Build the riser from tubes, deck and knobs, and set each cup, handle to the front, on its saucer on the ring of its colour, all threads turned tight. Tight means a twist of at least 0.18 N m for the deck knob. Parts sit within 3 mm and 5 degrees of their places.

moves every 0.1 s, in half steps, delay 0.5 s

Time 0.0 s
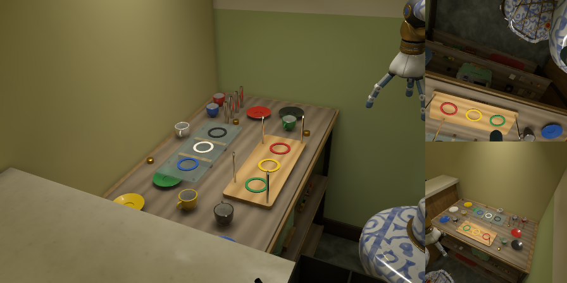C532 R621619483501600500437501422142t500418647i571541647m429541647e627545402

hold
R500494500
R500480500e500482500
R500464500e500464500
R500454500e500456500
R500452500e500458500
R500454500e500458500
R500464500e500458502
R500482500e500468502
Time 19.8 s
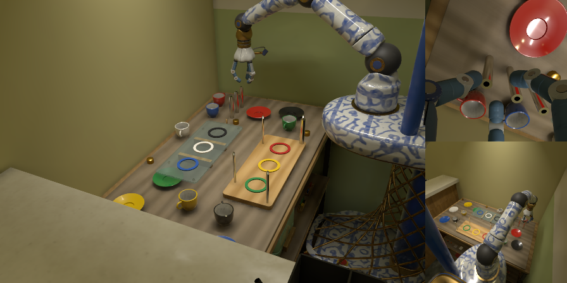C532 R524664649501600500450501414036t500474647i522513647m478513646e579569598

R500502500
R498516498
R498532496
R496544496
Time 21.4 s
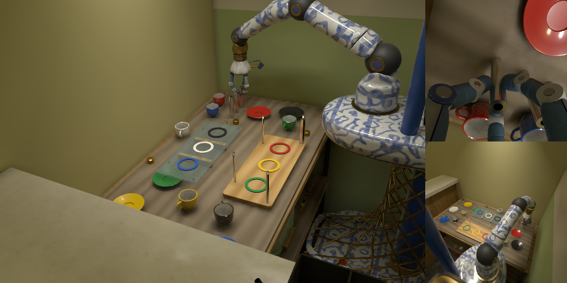C532 R521678651500600501448501415014t500487647i513508647m486508647e575578601

Ri502502501m498501501
Rt500498500i502502500m498501500
Rt500497500i502502500m498501500
Rt500493500i504503500m495503500
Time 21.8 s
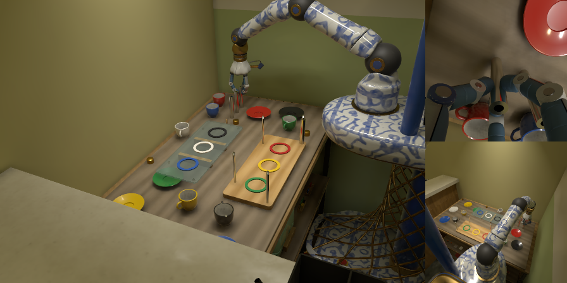C532 R521678650500600501448501415012t500488646i513506646m487508646e575578601

Rt500491500i506504500m493504500
Rm495503500
hold
hold
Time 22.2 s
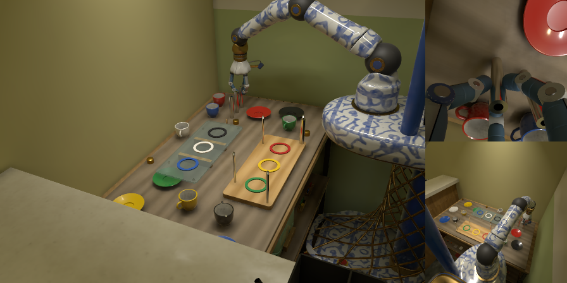C532 R521678651500600501448501415017t500485647i515508647m485509647e575578601

hold
hold
hold
R500482500
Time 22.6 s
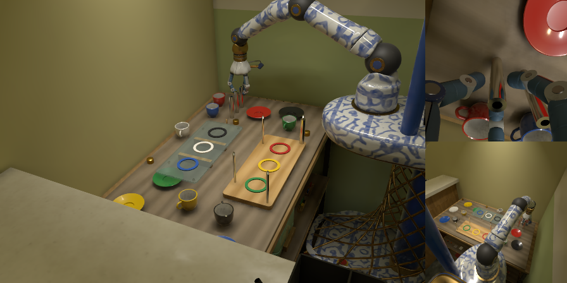C532 R521678651500600501448501415032t500476647i521512647m479512647e575578601

R500464500
R502448500
R502442500t500498500i501501500m499501500
R500456500e502482488
R498476498
R498490498
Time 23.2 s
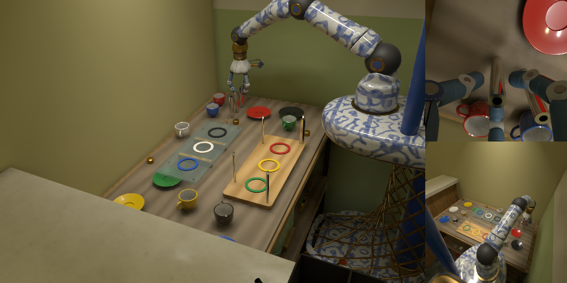C532 R521674651500600501448501415032t500476647i521512647m479512647e575577600

hold
hold
hold
R500516500
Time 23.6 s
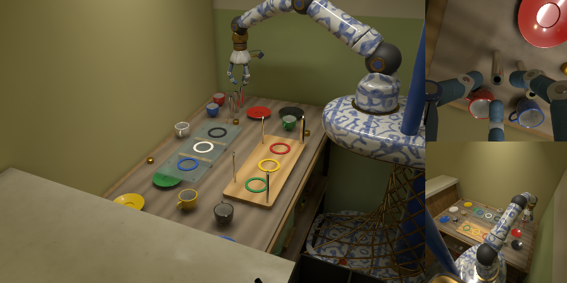C532 R521665650500600501448501415035t500475647i522513647m478513647e576572598

R500532500
R498546500
R500552500t500504500i497498500m503498500
R500542500t500509500i492495500m508495500
R500528498t500513500i489493500m511493500
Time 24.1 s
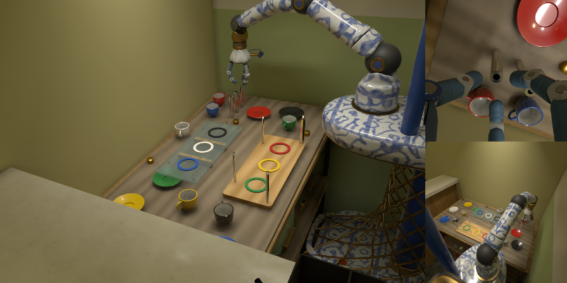C532 R521665650500600501448501415035t500474647i522513647m478513647e576573598

R500514498t500504499i496498498m504498498
Rt500509496i488493494m512493494
Rt500515492i481489488m519489488
Rt500518491i478488487m521488487
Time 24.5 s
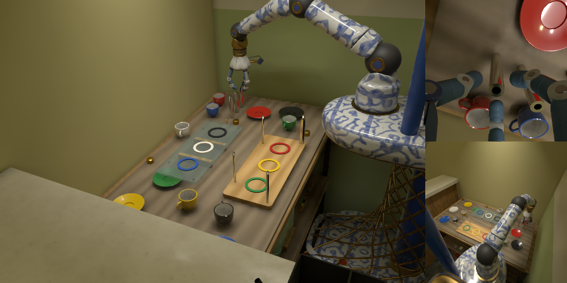C532 R521675650500600501448501415032t500476647i521512647m479513647e574578600

Ri480489488m520488488
Rt500516492
R500494500m521488487
R500476500
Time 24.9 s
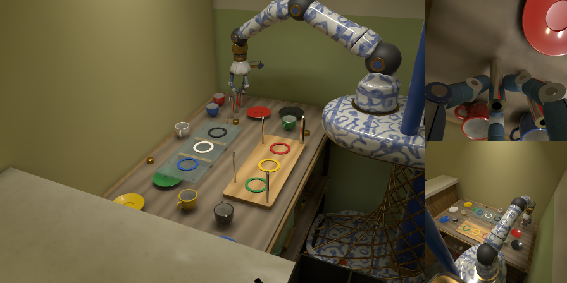C532 R521678650500600501448501415013t500485646i513507645m487507645e574578600

R500456500
R500434500
R502424496
R506430478i479490487m522487486
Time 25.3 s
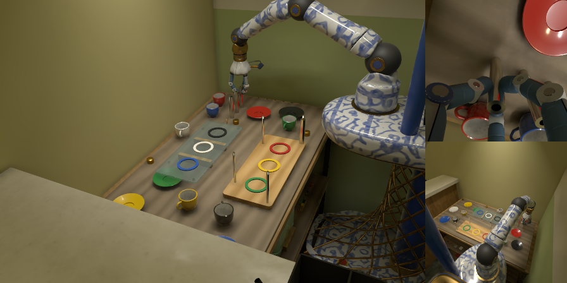C532 R521678650500600501448501415011t500487646i512506645m488507646e574578600

R510444456498504498500t500518490i477489485m524485484
R514452430498508498500
R517456410500512500500
R519458398500514500500
